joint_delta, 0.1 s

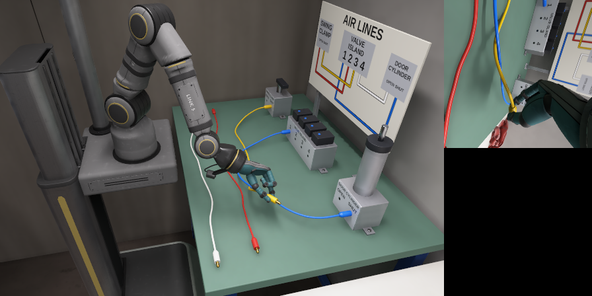R joints 30 19 -17 135 -38 -39 -43, 403 -296 82, 30 -73 -61, 91 41 -4, 2, tips 12 28 105, 19 48 107, 6 37 53. Torso joints 576. Base. Camera 154 -848 655, 17 80 -58, 98 -21 0

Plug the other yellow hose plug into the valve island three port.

R532436502525300490574498t503520493i498478490m500500500
